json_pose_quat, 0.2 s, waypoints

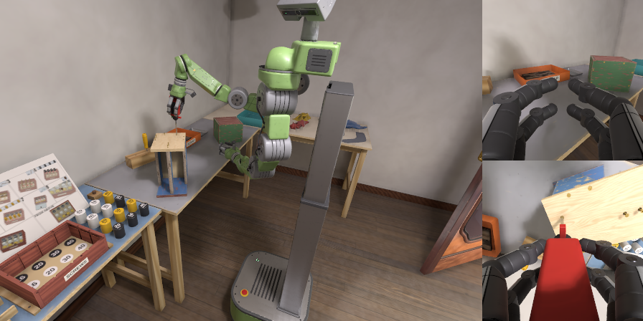R 664 -53 1220, 24 5 -97, -25 97 -1, 34, tips 19 -24 145, 18 26 145, -18 24 145, -18 -24 145. L 462 -252 981, 77 -64 0, -64 -77 0, 11, tips 18 14 147, 18 -14 146, -18 -14 147, -18 13 146. Base. Camera -99 1016 1620, 29 -83 -47, -93 -36 5
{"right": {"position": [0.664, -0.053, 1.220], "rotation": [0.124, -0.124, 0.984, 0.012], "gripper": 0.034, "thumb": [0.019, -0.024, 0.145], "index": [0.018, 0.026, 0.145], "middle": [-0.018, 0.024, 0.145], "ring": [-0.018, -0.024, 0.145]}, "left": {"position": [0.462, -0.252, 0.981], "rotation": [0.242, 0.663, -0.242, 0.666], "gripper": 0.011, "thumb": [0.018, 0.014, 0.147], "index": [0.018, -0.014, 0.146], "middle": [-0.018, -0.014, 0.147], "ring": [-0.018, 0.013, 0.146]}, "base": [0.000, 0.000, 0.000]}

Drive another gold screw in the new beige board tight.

{"right": {"position": [0.665, -0.053, 1.198], "rotation": [0.114, -0.120, 0.986, 0.013], "gripper": 0.020, "thumb": [0.018, 0.013, 0.126], "index": [0.018, -0.026, 0.111], "middle": [-0.018, -0.028, 0.111], "ring": [-0.018, 0.027, 0.111]}, "left": {"position": [0.464, -0.252, 0.980], "rotation": [0.242, 0.664, -0.241, 0.665], "gripper": 0.012, "thumb": [0.018, 0.014, 0.146], "middle": [-0.018, -0.014, 0.146], "ring": [-0.018, 0.014, 0.147]}}
